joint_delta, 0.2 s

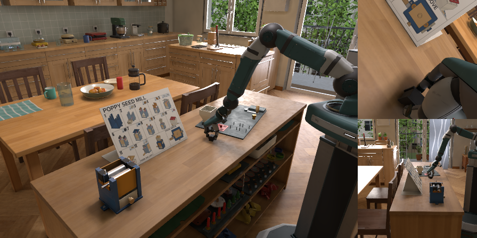R joints 60 59 102 -11 -10, 340 -468 817, -15 5 -99, 61 -78 -13, 9, tips 16 30 125, 15 63 125, 7 44 65. Torso joints 739. Base. Camera 973 568 1474, -35 -84 -42, -92 39 1

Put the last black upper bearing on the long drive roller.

R488502505479363491t501508498i501495499m500500499 B500500500
